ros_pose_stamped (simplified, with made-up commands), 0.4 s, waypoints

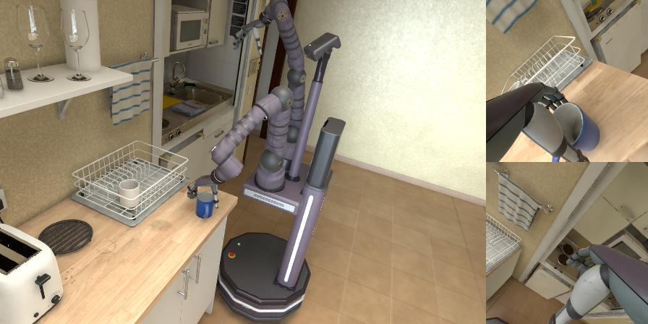R 338 19 634, 0 0 -100, 100 0 0, 114, tips 15 -24 137, 21 109 141, 4 109 141, -13 110 136, -28 111 118. L 235 526 75, 0 0 -100, -99 14 0, 100, tips 15 16 140, 21 -99 141, 4 -99 141, -12 -100 136, -27 -103 121. Camera -257 1586 933, 28 -83 -48, -91 -39 15
right_pose: {position: {x: 0.3375, y: 0.0190, z: 0.6343}, orientation: {x: 0.707, y: 0.707, z: 0.000, w: 0.001}}
right_gripper: {position: 0.1142}
right_thumb: {thumb_x: 0.0151, thumb_y: -0.0244, thumb_z: 0.1374}
right_index: {index_x: 0.0210, index_y: 0.1092, index_z: 0.1406}
right_middle: {middle_x: 0.0039, middle_y: 0.1095, middle_z: 0.1405}
right_ring: {ring_x: -0.0125, ring_y: 0.1100, ring_z: 0.1359}
right_little: {little_x: -0.0281, little_y: 0.1111, little_z: 0.1181}
left_pose: {position: {x: 0.2352, y: 0.5262, z: 0.0752}, orientation: {x: -0.656, y: 0.755, z: 0.000, w: 0.001}}
left_gripper: {position: 0.1002}
left_thumb: {thumb_x: 0.0146, thumb_y: 0.0159, thumb_z: 0.1401}
left_index: {index_x: 0.0210, index_y: -0.0993, index_z: 0.1406}
left_middle: {middle_x: 0.0036, middle_y: -0.0992, middle_z: 0.1406}
left_ring: {ring_x: -0.0121, ring_y: -0.1000, ring_z: 0.1361}
left_little: {little_x: -0.0273, little_y: -0.1031, little_z: 0.1210}

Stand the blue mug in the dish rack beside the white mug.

right_pose: {position: {x: 0.3374, y: 0.0188, z: 0.6342}, orientation: {x: 0.707, y: 0.707, z: 0.000, w: 0.001}}
left_pose: {position: {x: 0.2353, y: 0.5264, z: 0.0723}, orientation: {x: -0.654, y: 0.757, z: -0.002, w: 0.001}}
left_gripper: {position: 0.0810}
left_thumb: {thumb_x: 0.0146, thumb_y: 0.0049, thumb_z: 0.1401}
left_index: {index_x: 0.0210, index_y: -0.0873, index_z: 0.1406}
left_middle: {middle_x: 0.0036, middle_y: -0.0872, middle_z: 0.1406}
left_ring: {ring_x: -0.0121, ring_y: -0.0880, ring_z: 0.1361}
left_little: {little_x: -0.0273, little_y: -0.0921, little_z: 0.1210}
